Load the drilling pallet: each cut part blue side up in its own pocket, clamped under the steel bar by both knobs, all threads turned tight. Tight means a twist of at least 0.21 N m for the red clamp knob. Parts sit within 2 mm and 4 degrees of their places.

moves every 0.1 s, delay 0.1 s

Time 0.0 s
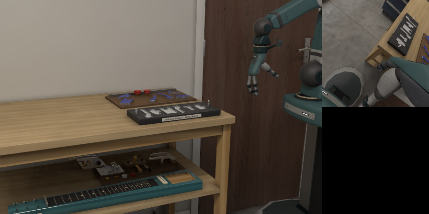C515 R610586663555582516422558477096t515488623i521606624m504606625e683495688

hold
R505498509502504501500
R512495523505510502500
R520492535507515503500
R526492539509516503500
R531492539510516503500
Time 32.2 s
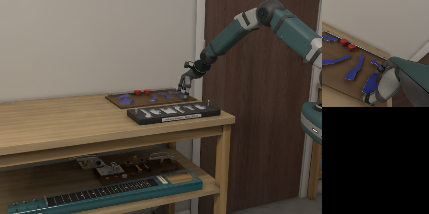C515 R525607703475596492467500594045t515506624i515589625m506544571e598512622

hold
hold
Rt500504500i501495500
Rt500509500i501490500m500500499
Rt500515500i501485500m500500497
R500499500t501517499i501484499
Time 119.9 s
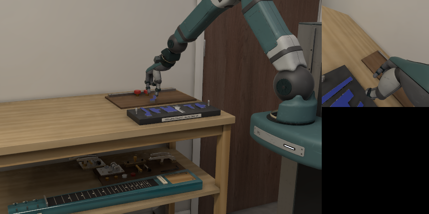C515 R491591652497600499437499578021t515522625i515571625m506543574e563491577

R531500522498488488500t501503500i500498500m500500501
R532500522498488488500t500506499i500495499m500500499
R533501521498488487500t501511498i501491498m500500497
R534501520499488487500t500502500i500498500m500501500
R536503520500489486500t500506499i500495499m500500499
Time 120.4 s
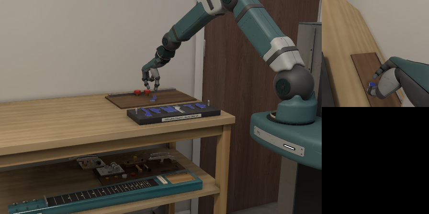C515 R490591673510598516421498562009t516529623i516563624m506543572e559500587

R537506519500489487500t500496501i499506501m500500502
R530513514500492489500t500496501i499505501m500500502
R521518509501495492500
R511513504
R504505502501499498500
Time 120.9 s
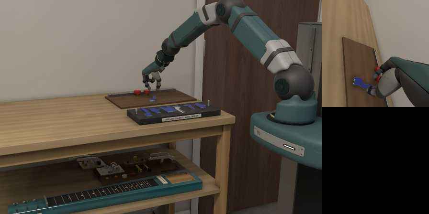C515 R492597688515594531414497551016t515525624i515569625m506544574e557509595

hold
R500500499500500500500
hold
hold
R499508500
R499517500
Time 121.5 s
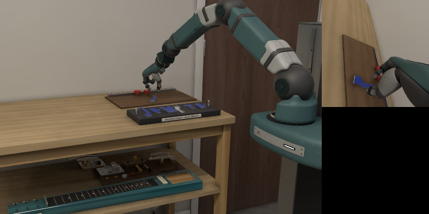C515 R492598688515594532414497551017t515524624i515569626m506544574e557510596

R500521500
R500518500
R500514500
R500511500500499499500
R500506500
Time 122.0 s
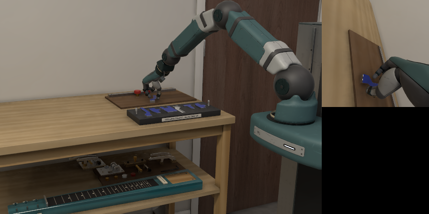C515 R492607688515594532414497550017t515524624i515569626m506544574e555513598

R500502499500500500500
hold
R500500500
Rt500506500i500495500
hold
Ri500494500
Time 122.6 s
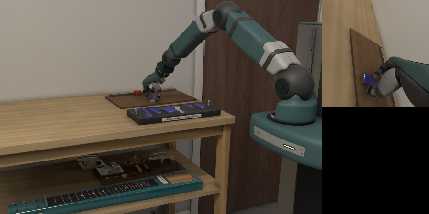C515 R492607688515594532414497550011t515528625i515566626m506544574e555514598

Rt500505500i500494500
Rt500504500i501494500
Rt500504500i501494500
Rt500501500i500497500
Rt500503499i500497499m500500499
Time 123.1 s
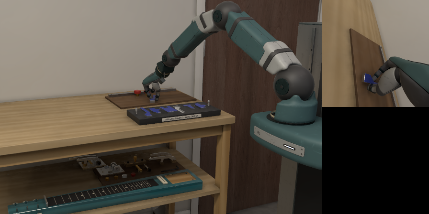C515 R492607688515594532414497550005t515532625i516560626m506544574e555513598

R500500500500501501500m500500497
R500500501500505505500t501506499i501495499
R501500502501510510500t501505499m500500497
R501500502501514512500
R501500502502515512500
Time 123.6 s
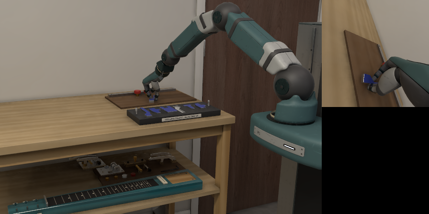C515 R491607688512597521421497561004t515532625i516559626m506544571e555515599

R501500502502515512500
R502500502503515511500
R502500501503515511500
R502500501504515511500
R501500501504515511500
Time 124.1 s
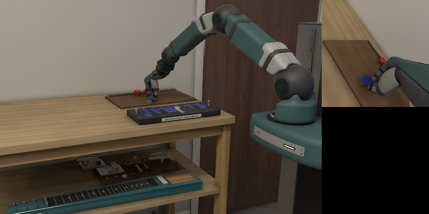C515 R490607689500600504440497580004t515532625i516559626m506544571e555516600

R501500501505514510500
R501500501506514510500
R502500500507515510500
R502500500507515510500
R501500500507514509500
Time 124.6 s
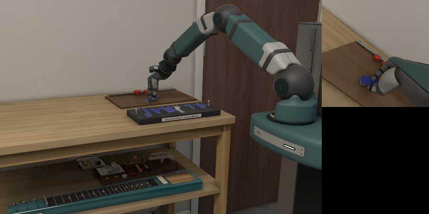C515 R490607689482598497464497593004t515532625i516559626m506544571e556516600

R501500500508514509500
R501500499509514509500
R501501499510514509500
R501501499510513509500
R501501499511512508500
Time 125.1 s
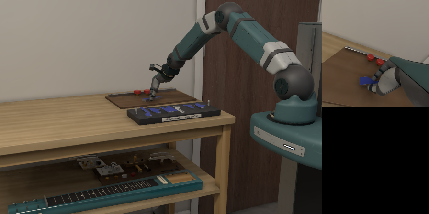C515 R489607689460592499489497599004t515532625i516559626m506544571e557514600

R501501499511512508500
R501501499512512508500
R501501499513511508500
R501502498514510507500
R501502498513509506500t501503499i500497499
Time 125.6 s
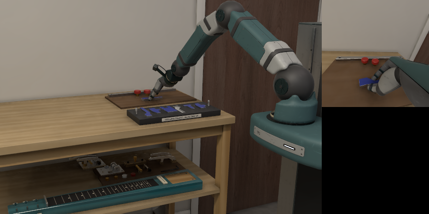C515 R489607690438578509510497599004t515532625i516559626m506544571e558513599

R500501499509506504500t500501500i500499500
Rt500499500i500501500
Rt500497500i500503500
Rt500495500i500505500
Rt500493500i499508499m500500502
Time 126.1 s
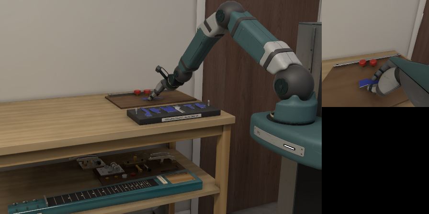C515 R489608690432572513516498599008t515530625i516562626m506544571e558513600

Rt500497500i499506499
Ri499503499m500500502
Rm500500502
hold
Rt500501500
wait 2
R501494499499500500500t500489500i500511500
R502488498497499499500
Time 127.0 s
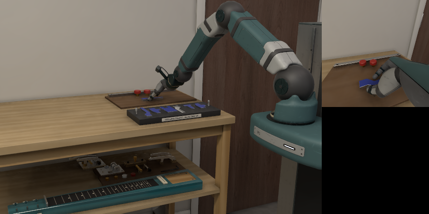C515 R489607690432573512516498599013t515527625i515567625m506544574e558513599

R506487496492497497500
R509490493487494495500
R511494491485492494500
R510498491485491493500
R509503491485490493500
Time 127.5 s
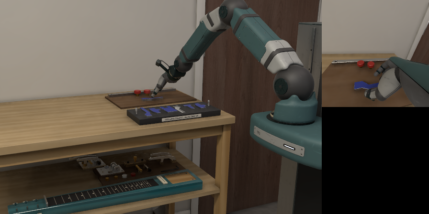C515 R494603691447585504506499600029t515516625i515578625m506544574e561510599

R509507492487490493500
R506510495491493496500
R503511497496497498500
R499507495
R496503490
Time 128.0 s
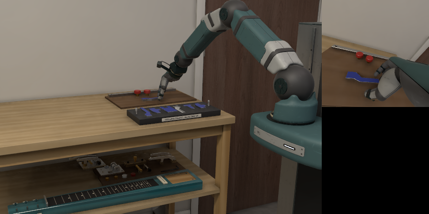C515 R499608692463593498494500600029t515516625i515578625m506544574e561512600

R494500486t500499500
R494500485
R493501486
R491500487
R488500489500499500500
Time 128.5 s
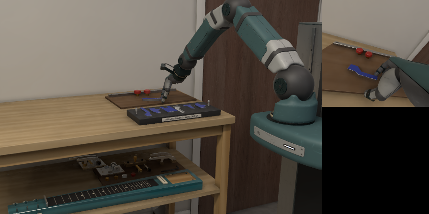C515 R503608686462593498494500600030t515516625i515578625m506544574e563507597

R487500491
R485500494499498500500
R485500496499498500500
R486500499500498500500
R489500500
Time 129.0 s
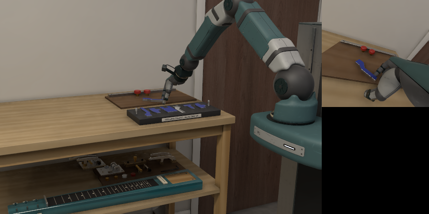C515 R503608678463593497491500600030t515516625i515578625m506544574e563503594

R493500501500499500500
hold
hold
hold
R495499502500499500500
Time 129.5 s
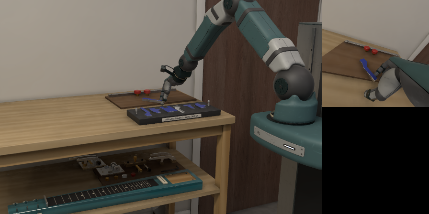C515 R501608676463593496490500599030t515516625i515578625m506544574e563503593

R491499503
R487499503500498500500
R486500503500498500500
R486500504500497500500
R486500506
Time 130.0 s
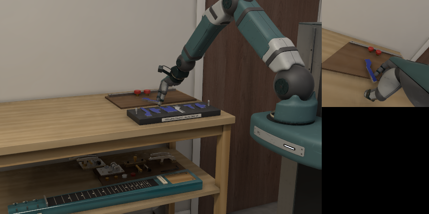C515 R496608671463593495486500599030t515516625i515578625m506544574e561502591

R487500507500498500500
R488500508500498500500
R489500510500497500500
R489500511
R491500510500498500500
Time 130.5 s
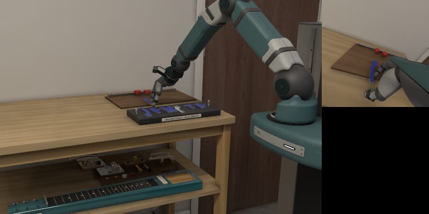C515 R490607669463593493482500598030t515516625i515578625m506544574e559503591

R493500509
R496500505500499500500
hold
hold
R500493500
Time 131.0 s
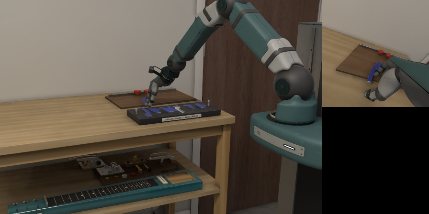C515 R487608669463593493481500598030t515516625i515578625m506544574e557504591

R500486501
R500477500
R500472500
R500469500
R500471500
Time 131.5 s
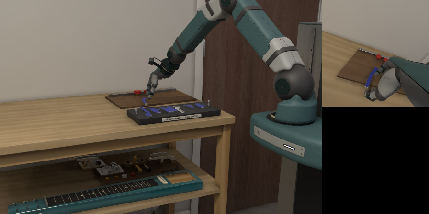C515 R487596669463593493481500598030t515516625i515578625m506544574e560499587

R500482500
R500492500
hold
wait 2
Rt500494501i500508500m499501505
Rt499477499i502526496m498512524
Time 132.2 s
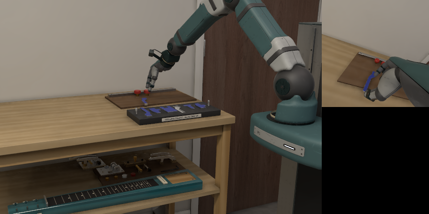C515 R487591669463593493481500598030t515515625i515578625m506544574e561497585

Rt499462492i504539489m497546540
Rt498459485i506542483m498577531
Rt499469484i505528485m499576510
Rt500483488i503515491
Rt502492492i501505496
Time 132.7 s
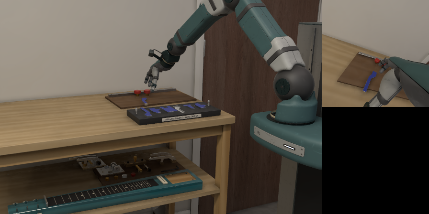C515 R487591669463593493481500598096t514469612i521626609m503620613e561497585

hold
R501500502500499499500t501502502i500494505m501494505
R507500515499496497500t500512510i500488510m501488510
R514503528498494494500m500488510
R515513529498494494500t500511508i500488509m500488509
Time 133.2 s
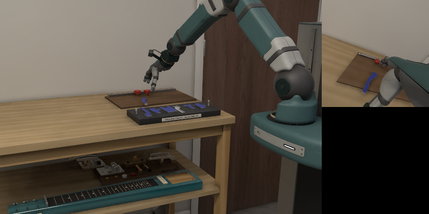C515 R484592674467594494476498597096t515472614i521620615m504621617e559502589

R511520521499495495500t500507504i500494504m500494504
R505515510i500494503m500494503
Rt500504501
Rt500501501i500498501m500499501
Rt500495497i500498502m500498501
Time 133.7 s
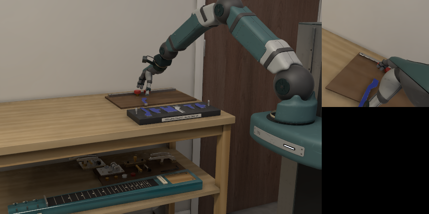C515 R481597680470595495472496596096t515481619i521612620m504612622e555508593

Rt500498499i500500501m500500501
Rt500503501i500498501m500499501
R500506499t500504502i500500499m500501500
R500515499t500501500i500499500m500499500
R501521500i500501499m500500499
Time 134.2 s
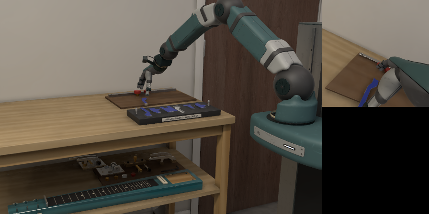C515 R481600680470595495472496596096t515481619i521611621m504612623e555509594

R501519500t500501501
R500516499t500501501
R500511499
R500507500
hold
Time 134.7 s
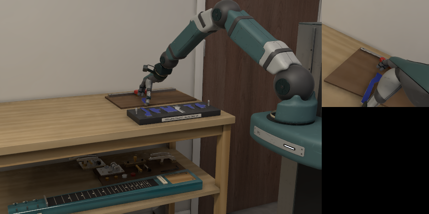C515 R481607680470595496472495596096t515482620i521611621m504612622e554513596

hold
hold
Rt500507504i500494504m500493504
Rt500512505i500491505m500489504
Rt500512504i500489504m500489503
Rt500511502i500488502m500489501
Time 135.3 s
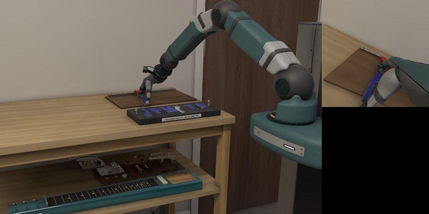C515 R481608680470595496472495596096t515489623i521605624m504604625e554513596

Rt500499500i500488501m500501500
Rt500495498i500489500m500501500
Ri500489500
Rt500497499i500490500
Rt500504502i500502500m500499500
